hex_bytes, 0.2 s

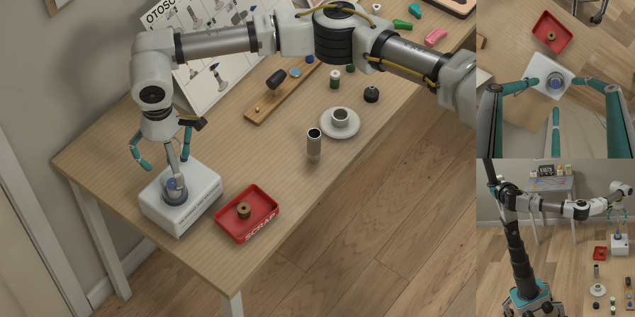R -222 1379 945, 0 100 1, -63 0 -78, 79, tips 0 -46 200, 39 23 200, -40 24 200. Base. Camera 2350, -5 82 57, 100 6 0

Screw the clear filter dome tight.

8F57E46538008008008AB800800800800800800800800800800800800
